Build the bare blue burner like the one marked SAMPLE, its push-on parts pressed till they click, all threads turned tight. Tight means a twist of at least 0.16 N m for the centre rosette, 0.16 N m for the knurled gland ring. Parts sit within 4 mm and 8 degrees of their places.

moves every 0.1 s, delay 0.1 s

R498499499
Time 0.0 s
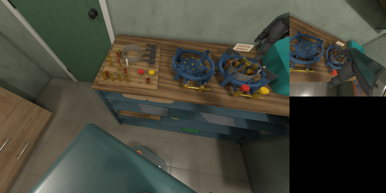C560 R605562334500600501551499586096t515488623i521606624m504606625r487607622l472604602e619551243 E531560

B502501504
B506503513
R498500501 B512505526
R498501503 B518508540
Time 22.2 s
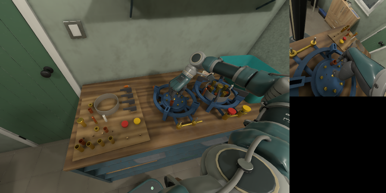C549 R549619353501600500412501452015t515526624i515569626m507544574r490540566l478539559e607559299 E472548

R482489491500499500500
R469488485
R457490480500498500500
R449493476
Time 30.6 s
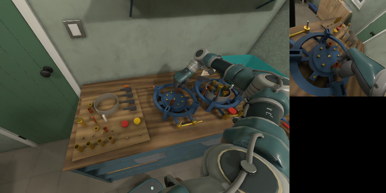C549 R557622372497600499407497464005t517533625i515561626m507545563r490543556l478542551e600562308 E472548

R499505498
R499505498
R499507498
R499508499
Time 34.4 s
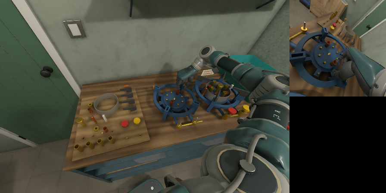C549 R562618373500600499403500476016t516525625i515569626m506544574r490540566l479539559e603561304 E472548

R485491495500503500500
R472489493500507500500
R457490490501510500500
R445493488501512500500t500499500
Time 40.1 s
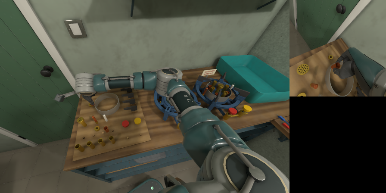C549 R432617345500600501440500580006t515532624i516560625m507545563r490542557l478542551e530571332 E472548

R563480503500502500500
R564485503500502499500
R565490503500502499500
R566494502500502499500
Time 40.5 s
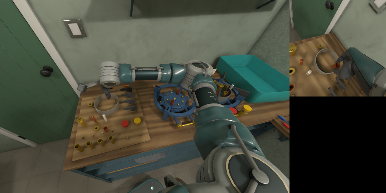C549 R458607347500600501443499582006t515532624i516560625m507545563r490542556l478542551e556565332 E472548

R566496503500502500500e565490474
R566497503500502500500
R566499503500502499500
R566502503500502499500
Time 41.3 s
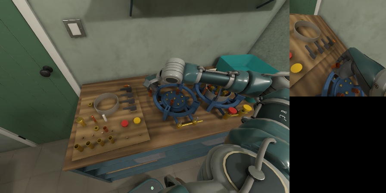C549 R516606351499600501448499585005t515532624i516560625m507545563r490542556l478542551e607557300 E472548

R564511504500503499500
R563513503
R559516503500502500500
R552518502500502500500
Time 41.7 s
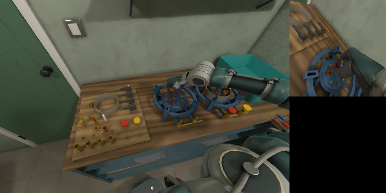C549 R544611353500600501450499587005t515532624i516560625m507545563r490542556l478542551e618550279 E472548

R536519502
R521518501e502500493
R508511500
R501503499501501500500
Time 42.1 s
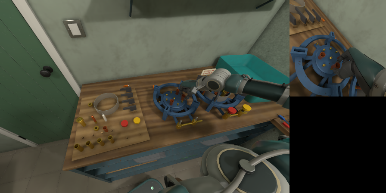C549 R561620355500600501452499588005t515532624i516560625m507545563r490542556l478542551e620547270 E472548

Rt507533485
hold
R499499499
hold
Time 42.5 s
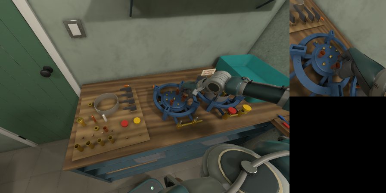C549 R562621355499600502452498588006t516532624i516560625m507545563r490542556l478542551e621548270 E472548

hold
hold
hold
R498499499
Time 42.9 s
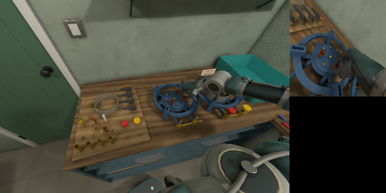C549 R562621355499600502452498588006t517532624i516560625m507545563r490542556l478542551e621548270 E472548

hold
hold
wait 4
R499501499
R500503500501500500500
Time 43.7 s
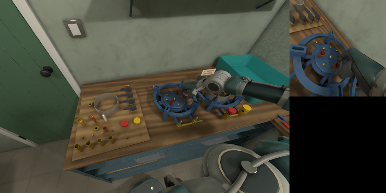C549 R561621355499600502452498588006t517532624i516560625m507545563r490542556l478542551e621548270 E472548

R500505500
R499505499
R499505499t503533485
R499505499
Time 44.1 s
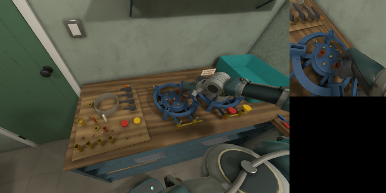C549 R562623355499600503452497588006t517532624i516560625m507545563r490542556l478542551e620548270 E472548

R499506499
R499508499
R499509499
R499508499
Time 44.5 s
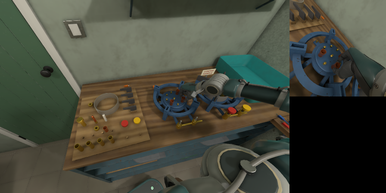C548 R562624355499600503452497588006t516532624i516560625m507545563r490542556l478542551e620548271 E472548

R499508499
hold
hold
R500504499t503525490i505475489
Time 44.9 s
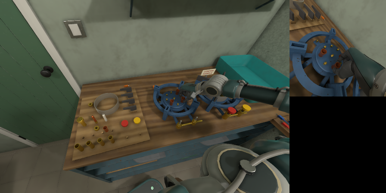C548 R562625356499600503452497588005t516532624i516560625m507545563r490542556l478542551e620548272 E472548

R500501499t501509498i502491498
R500497499t500499500i500501500
R500492499t500499500i500501500
R499484499t500499499i500501499
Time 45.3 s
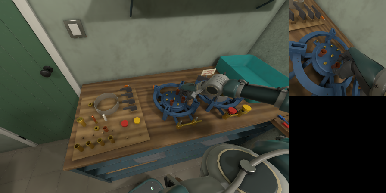C549 R562624355499600503452497588007t516531625i516561626m507545563r490542556l478542551e621548271 E472548

R499478498t500498499i500501499
R501484494t500495500i500505500m500500502r500499501l500499501
R503493490498500499500t499495500i499506500m500501504r500497503l500498504
R504499488i499504500m500499505r500498506l500499503
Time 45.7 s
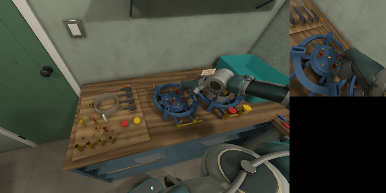C549 R562617354499600503452497588011t516528624i516564625m507545563r490542556l478541551e621546268 E472548

R504503489498500500500t499499500m500498507l501499506
R502506492r500500503
R500508497m500501503r500500502l501499504
R499511499m500500502r500500502l500500502e499505505
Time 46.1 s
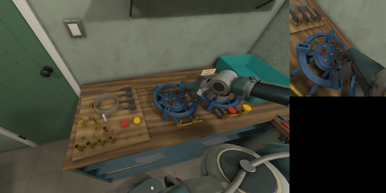C549 R564618350500600500452500588016t515525624i515568625m507543570r490540562l479539557e621545265 E472548

R499514499m500500502r500500502
R499516498m500499503r500500502
R500519498i500501501r500500502
R501518498
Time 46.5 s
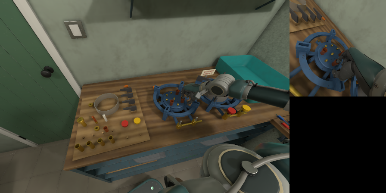C548 R564622351499600502452498588015t515525624i515567624m507543573r490540565l478539559e622547267 E472548

Ri500504502
R500509497i500506502
R500502497
R500494498i500506502
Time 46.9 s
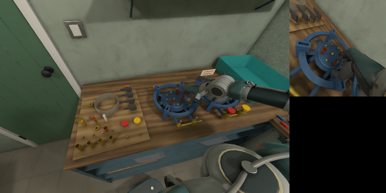C548 R564622351499600503452497588014t515525624i515565624m507543574r490540566l478539559e622547267 E472548

R499487499
R498487499
Ri500499500
Ri500498499
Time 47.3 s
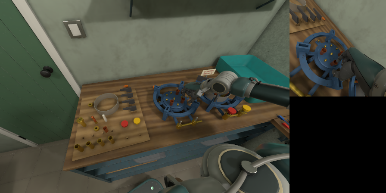C549 R564618350500600500452500588017t515525624i515571626m507543574r490540566l478539559e622546265 E472548

Ri500497499
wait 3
R500500500
hold
R499500499
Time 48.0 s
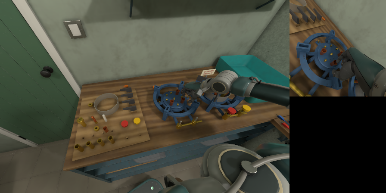C549 R564618350500600500452500588016t515525624i515568625m507543574r490540566l478539559e622546265 E472548

hold
hold
R490494496500499499500t500497500i500504500
R478489492
R462489488500499500500
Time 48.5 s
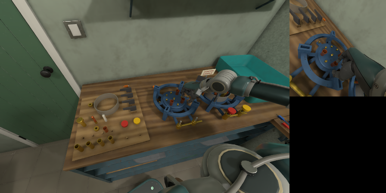C549 R561617349501600500452501588018t515524624i516570625m507543574r490540566l478539559e621546265 E472548

R450492484500498500500e497510519
R441496481500497500500e494514529
R438498480500497500500
R436500479500498500500
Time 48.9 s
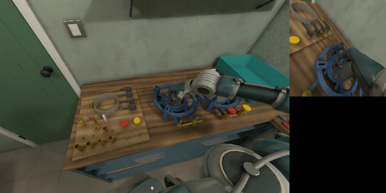C549 R540613342501600500449500586021t515522624i515572626m507543574r490540566l478539559e620549274 E472548

R436502479500498500500
R436503479500497500500
R437504479
R437505479500498501500e450520557
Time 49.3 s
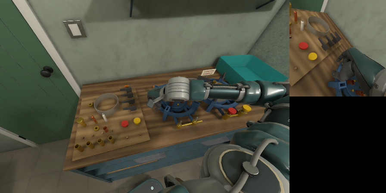C549 R512614333501600500446500584021t515522624i515572626m507543574r490540566l478539559e609557297 E472548

R436506479500497501500e443520553
R437507478500497500500e436523547
R437509477500497500500e430524539
R438511478500497500500e430520531
